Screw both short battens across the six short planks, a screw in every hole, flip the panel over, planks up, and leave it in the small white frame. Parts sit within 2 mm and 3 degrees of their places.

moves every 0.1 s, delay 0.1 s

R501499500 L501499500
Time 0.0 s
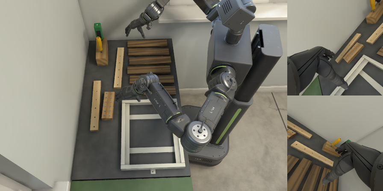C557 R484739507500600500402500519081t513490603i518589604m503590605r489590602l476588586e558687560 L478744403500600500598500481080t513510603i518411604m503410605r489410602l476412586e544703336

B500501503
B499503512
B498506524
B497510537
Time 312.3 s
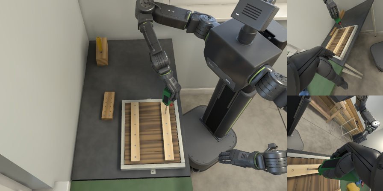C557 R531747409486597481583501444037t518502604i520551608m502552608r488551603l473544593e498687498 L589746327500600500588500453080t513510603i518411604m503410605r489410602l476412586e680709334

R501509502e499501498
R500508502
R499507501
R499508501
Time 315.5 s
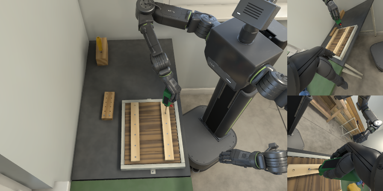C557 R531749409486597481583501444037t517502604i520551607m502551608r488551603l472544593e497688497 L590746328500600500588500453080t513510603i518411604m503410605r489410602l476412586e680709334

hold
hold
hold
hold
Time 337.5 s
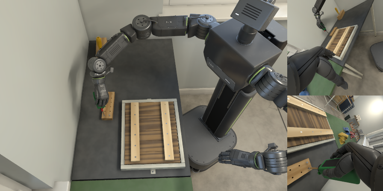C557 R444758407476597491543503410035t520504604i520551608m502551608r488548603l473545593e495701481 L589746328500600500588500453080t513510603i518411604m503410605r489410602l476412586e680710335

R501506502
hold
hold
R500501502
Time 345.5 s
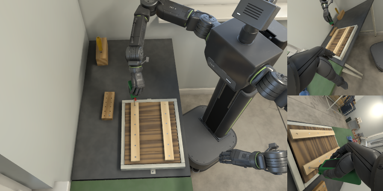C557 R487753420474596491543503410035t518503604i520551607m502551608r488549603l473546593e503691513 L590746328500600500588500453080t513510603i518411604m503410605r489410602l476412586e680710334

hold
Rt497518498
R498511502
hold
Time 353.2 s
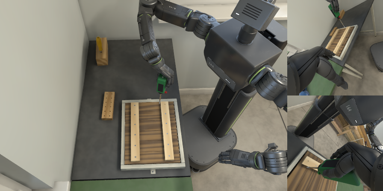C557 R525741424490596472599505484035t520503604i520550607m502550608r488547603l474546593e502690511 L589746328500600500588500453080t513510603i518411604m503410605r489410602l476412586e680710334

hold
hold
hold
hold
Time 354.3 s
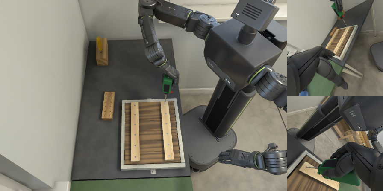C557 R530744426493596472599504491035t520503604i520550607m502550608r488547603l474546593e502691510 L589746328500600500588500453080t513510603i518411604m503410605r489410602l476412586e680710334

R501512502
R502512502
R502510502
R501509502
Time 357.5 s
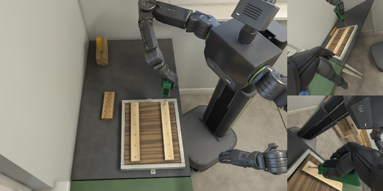C557 R529752426493596471599505491035t519503604i520550607m502550608r488548603l474546593e501695509 L590746328500600500588500453080t513510603i518411604m503410605r489410602l476412586e680710334

R500510500
R499510500
R499510500
R498510500
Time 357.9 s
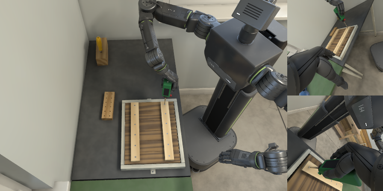C557 R530753426492595471599505491035t517502604i520549607m502550608r488548603l474546593e501695509 L590746328500600500588500453080t513510603i518411604m503410605r489410602l476412586e680710334

R498510500
R498510500
hold
R499510500t497518498
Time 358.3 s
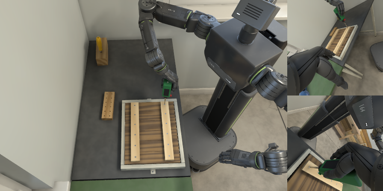C557 R530753426492595471599505491036t516502604i520549607m502550608r487548603l474547593e501695509 L590746328500600500588500453080t513510603i518411604m503410605r489410602l476412586e680710334

R499510500
R499510500
R498510501
R498510501
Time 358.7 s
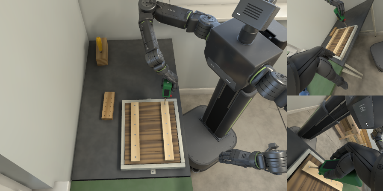C557 R530753426492595471599505491036t515501604i520549607m502550608r487548603l473547593e501695509 L590746328500600500588500453080t513510603i518411604m503410605r489410602l476412586e680710334

R498510501
R498510500
R498510500
hold
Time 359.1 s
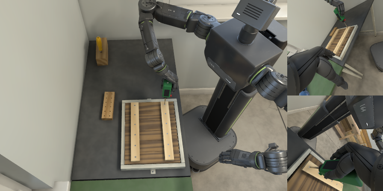C557 R530754426493595471600505492036t513501604i520548607m502550608r487549603l473548593e501696509 L590746328500600500588500453080t513510603i518411604m503410605r489410602l476412586e680710334

hold
hold
hold
hold
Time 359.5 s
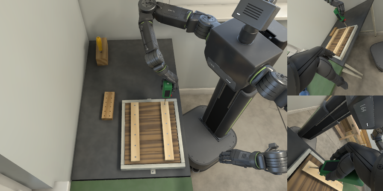C557 R530754426493595471600505492036t509499604i520546606m502550607r487550603l472549593e501696509 L590746328500600500588500453080t513510603i518411604m503410605r489410602l476412586e680710334

R499506501
R499503501501502500500
R499500501
R499497501
R500492501
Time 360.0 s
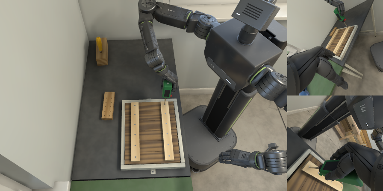C557 R530754426493595471600505492036t512500604i520547607m502550608r487549603l473549593e501696509 L590746328500600500588500453080t513510603i518411604m503410605r489410602l476412586e680710334

R501485501e501491501
R501473501e502487502
R499461504500502500500t495518498e505482507
R490457514500510500500t494517498i498489496
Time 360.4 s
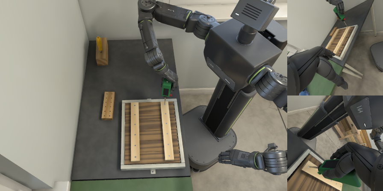C557 R529749426493596472599505491035t518502604i520549607m502550608r488548603l474546593e501692510 L589746328500600500588500453080t513510603i518411604m503410605r489410602l476412586e680710334

R478460526500519500500t493517498
R467472538500528500500
R460484546499533500500
R456494549500536500500
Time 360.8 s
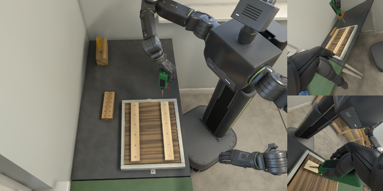C557 R524738431489596473597505476035t518502604i520549607m502551608r488548603l474546593e507691520 L590746327500600500588500453080t513510603i518411604m503410605r489410602l476412586e680710334

R454498550500537500500
R453500550500538500500
R453500550500538500500
R454500551500539500500
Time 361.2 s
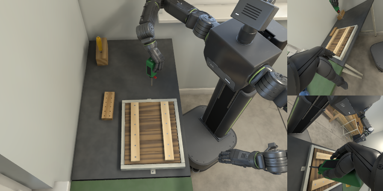C557 R508737448479596480577504437035t518502604i520549607m502551608r488548603l474546593e524699540 L589746328500600500588500453080t513510603i518411604m503410605r489410602l476412586e680710334

R454500551501539501500
R453500551501539501500
R453500550501538501500
R452499550501538501500e524510511
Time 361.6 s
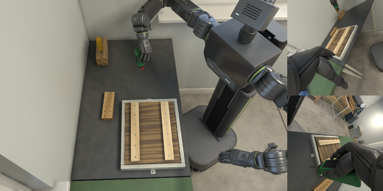C557 R495737462473596489550504413035t518502604i520549607m502551608r488548603l474546593e534702546 L589746328500600500588500453080t513510603i518411604m503410605r489410602l476412586e680710334

R452499550501538501500
R452499550500538501500
R453499550500538501500
R453499550500539500500
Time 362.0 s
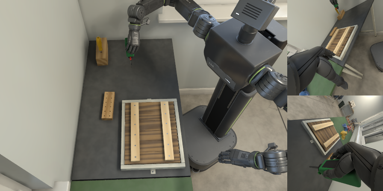C557 R479737477471596500512504401035t518502604i520549607m502551608r488548603l474546593e540704549 L589746328500600500588500453080t513510603i518411604m503410605r489410602l476412586e680709334

R452499550501539500500
R451499550501539501500e496499498
R451499550501538501500e493499497
R452498550501538501500
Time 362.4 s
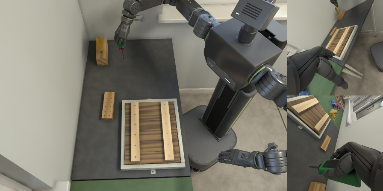C557 R463737495475596513466504406035t518502604i520549607m502551608r488548603l474546593e541704550 L589746328500600500588500453080t513510603i518411604m503410605r489410602l476412586e680709334

R452498549501538501500
R451498549501538501500
R451498549501539501500
R451498550501539501500
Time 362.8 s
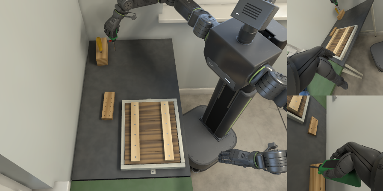C557 R449737509482596521435504424035t518502604i520549607m502551608r488548603l474546593e538703548 L589746328500600500588500453080t513510603i518411604m503410605r489410602l476412586e680710334

R451498550501538501500
R451498550501538501500
R452500548502537501500
R457508543502534501500
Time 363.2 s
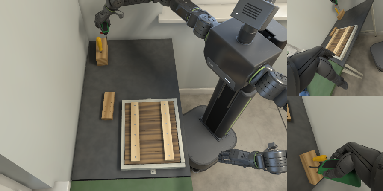C557 R434737525492596526410504456035t518502604i520549607m502551608r488548603l474546593e529700544 L589746328500600500588500453080t513510603i518411604m503410605r489410602l476412586e680710334

R464517536502528501500
R477526524502519501500
R488528513
R496522505
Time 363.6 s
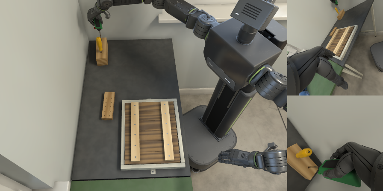C557 R422743537501596528401505489035t518502604i520549607m502551608r488548603l474546593e518698535 L589746328500600500588500453080t513510603i518411604m503410605r489410602l476412586e680710334

hold
hold
hold
hold
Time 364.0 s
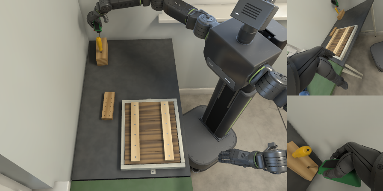C557 R421747538501596529401504491035t518502604i520549607m502551608r488548603l474546593e518699534 L589746328500600500588500453080t513510603i518411604m503410605r489410602l476412586e680710335

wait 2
R502498499
R502497498
hold
R502497498
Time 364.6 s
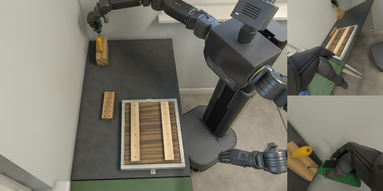C557 R421748538501596529401504491035t518502604i520549607m502551608r488548603l474546593e518699534 L589746328500600500588500453080t513510603i518411604m503410605r489410602l476412586e680710334

hold
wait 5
R501500499501501498500
R501502499501501497500
R501505499
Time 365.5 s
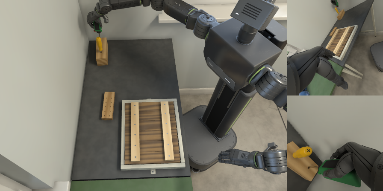C557 R421748538502596529401504491035t518502604i520549607m502551608r488548603l474546593e518699534 L589746328500600500588500453080t513510603i518411604m503410605r489410602l476412586e680710334

R501506500
R501506500
R502507500
R502514500
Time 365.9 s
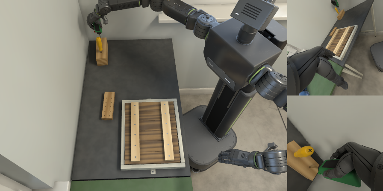C557 R421750538504595529401507491035t518502604i520549607m502550608r488548603l474546593e516699533 L589746328500600500588500453080t513510603i518411604m503410605r489410602l476412586e680710334

R501523501
R500533502
R499536502e495505496
R501530501e495502496
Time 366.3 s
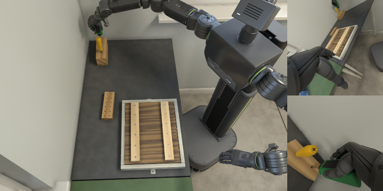C557 R421755537504595530401507491035t518502604i520549607m502551608r488548603l474546593e516700532 L590746328500600500588500453080t513510603i518411604m503410605r489410602l476412586e680710334

R503522499
R503513499
R502506499
hold
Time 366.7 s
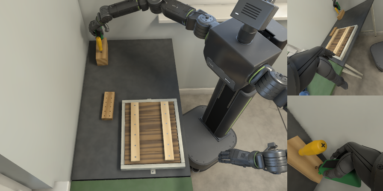C557 R421764538504595530401507491035t518502604i520549607m502551608r488548603l474546593e514701531 L589746328500600500588500453080t513510603i518411604m503410605r489410602l476412586e680710335

hold
hold
hold
hold
hold
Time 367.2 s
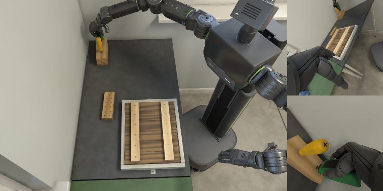C557 R421765538504595530401507491035t518502604i520549607m502551608r488548603l474546593e514701530 L589746328500600500588500453080t513510603i518411604m503410605r489410602l476412586e680710334

Rt492491499i501511501m499511501r499510500l500511501
Rt490482496i501512501r500511501l498516502
Rt490485497i498510501m501509499r503511500l499516501
R502499500t494487495i498510499m501509498r502512500l501517498
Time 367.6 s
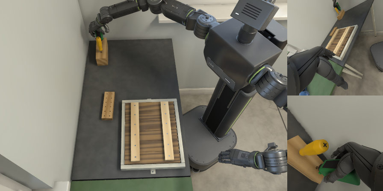C557 R421765538504595530401507491060t508488602i520560608m501560608r488558603l473561595e514701530 L589746328500600500588500453080t513510603i518411604m503410605r489410602l476412586e680710334

R501500500t497498499i498508499m501509498r501512500l502515497
Rt499503501i499508498m501510498r500512499l503510498
Rt500506503i499508499m501507499
Ri500506499m501504499
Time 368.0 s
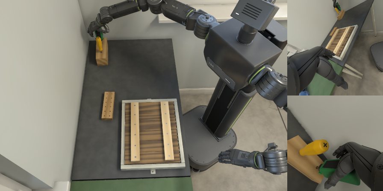C557 R421765538504595530401507491071t505486601i518568606m503570606r489571603l475575592e514701530 L589746328500600500588500453080t513510603i518411604m503410605r489410602l476412586e680710334

Ri500503499l501500500
hold
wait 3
R503491500
R504482500
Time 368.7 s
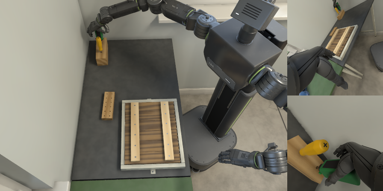C557 R421765538504595530401507491070t506490602i518573605m503573605r489573602l476575592e514701530 L589746328500600500588500453080t513510603i518411604m503410605r489410602l476412586e680710334

R504469500
R503460501
R502452501
R501450500
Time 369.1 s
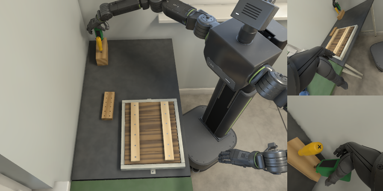C557 R422758538504595530401507491070t506490602i518573605m503573605r489573602l476575592e516700532 L589746328500600500588500453080t513510603i518411604m503410605r489410602l476412586e680710334

R501455500
R502465500
R502478501
hold
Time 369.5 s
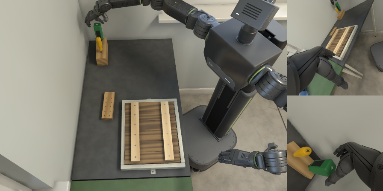C557 R422743538504595530401507491070t506490602i518573605m503573605r489573602l476575592e517697534 L589746328500600500588500453080t513510603i518411604m503410605r489410602l476412586e680710334

hold
hold
hold
R507501485499497500500
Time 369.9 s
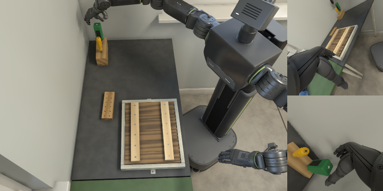C557 R422741538504595530401507491070t506490602i518573605m503573605r489573602l476575592e517697534 L589746328500600500588500453080t513510603i518411604m503410605r489410602l476412586e680710334

R514503471499493500500
R520505458498490500500
R523506452498489500500
R526507446497488499500
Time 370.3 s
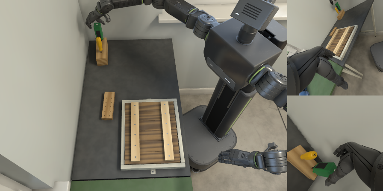C557 R426742528501596529402507483070t506490602i518573605m503573605r489573602l476575592e521698537 L589746328500600500588500453080t513510603i518411604m503410605r489410602l476412586e680710334

R529509440497486499500
R531510435496485498500
R532510432496485498500
R533510431496485498500
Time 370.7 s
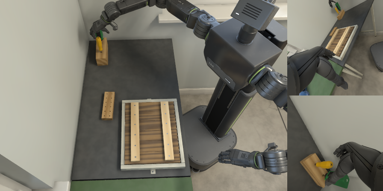C557 R433745511499596527405507471070t506490602i518573605m503573605r489573602l476575592e523699539 L589746328500600500588500453080t513510603i518411604m503410605r489410602l476412586e680710334

R533510431496484498500
R533510431496484498500
R533510431496484498500
R532510431496484498500
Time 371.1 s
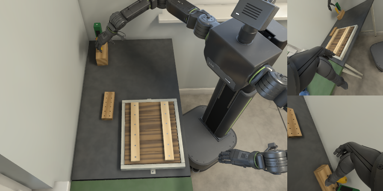C557 R443748490496597523411507455070t506490602i518573605m503573605r489573602l476575592e523699539 L589746328500600500588500453080t513510603i518411604m503410605r489410602l476412586e680710334

R532510432496484498500e484496486 Le501500500
R532510432496484498500
R532510432496484498500
R532510432496485498500
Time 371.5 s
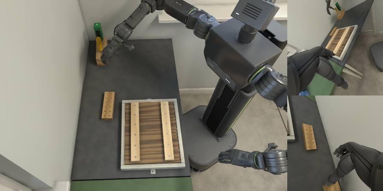C557 R453751468494598518420507440070t506490602i518573605m503573605r489573602l476575592e519698535 L589746328500600500588500453080t513510603i518411604m503410605r489410602l476412586e680710334

R532510432496485498500
R532510432496485497500e475497468
R532510432497484498500e474495465
R532510433497484498500
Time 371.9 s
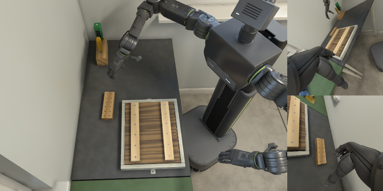C557 R462755447494599514431506428070t506490602i518573605m503573605r489573602l476575592e511698527 L589746328500600500588500453080t513510603i518411604m503410605r489410602l476412586e680710334

R532509433497484498500
R532510433497484497500
R531510433496485497500
R531510433496485498500
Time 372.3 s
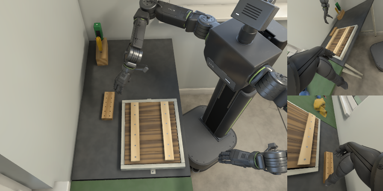C557 R473758423494599510446505416070t506490602i518573605m503573605r489573602l476575592e501697510 L589746328500600500588500453080t513510603i518411604m503410605r489410602l476412586e680710334

R531510433496485498500e482504446
R532509433497484498500e484504443
R531509433497484498500e487503441
R531509433497484497500
